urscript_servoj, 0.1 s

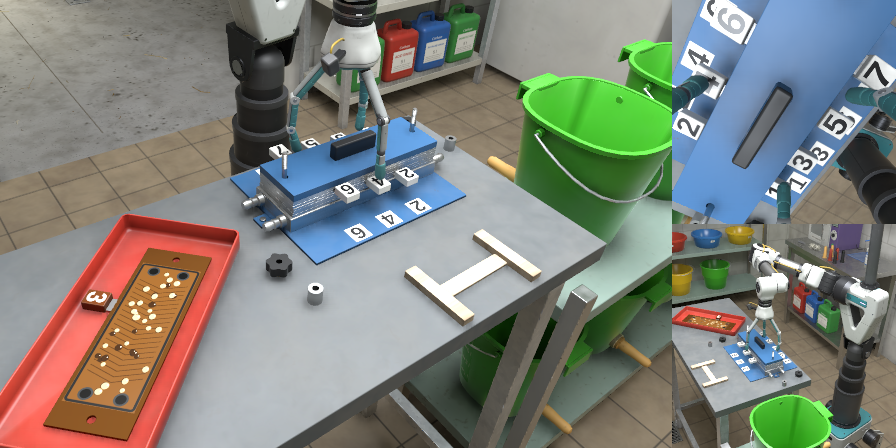R joints 120 61 -104 136 103 -87 -100, 447 -217 70, 0 0 -100, -99 13 0, 141, tips 0 -86 199, 59 39 199, -64 37 199. Torso joints 284. Base. Camera 987 -841 587, -51 58 -63, 72 69 7
servoj([2.0921, 1.0637, -1.8179, 2.3685, 1.8015, -1.5194, -1.7379])
rq_move(49)
set_thumb([0.000, -0.086, 0.199])
set_index([0.059, 0.039, 0.199])
set_middle([-0.064, 0.037, 0.199])
set_torso([0.284])
set_base([0.000, 0.000, 0.0000])

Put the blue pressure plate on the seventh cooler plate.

servoj([2.0922, 1.0646, -1.8180, 2.3692, 1.8019, -1.5195, -1.7383])
rq_move(36)
set_thumb([0.000, -0.088, 0.199])
set_index([0.066, 0.039, 0.199])
set_middle([-0.067, 0.038, 0.200])
